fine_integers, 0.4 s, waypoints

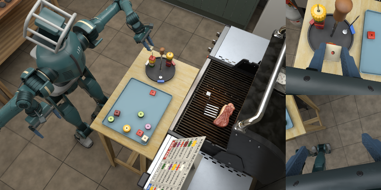R 303 -361 285, 29 -1 -96, 0 -100 1, 110. L 398 374 193, 57 4 -82, 6 -100 0, 31. Base. Camera 944 -515 1453, -27 40 -87, 83 56 0
30327,-36120,28472,30979,48,4661,11000,39781,37417,19306,-29785,-925,-9325,3093,0,0,0

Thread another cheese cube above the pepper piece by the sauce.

30345,-36139,28479,31011,-17,4487,11000,41475,37525,18358,-29696,-1127,-9331,2525,12,5,1
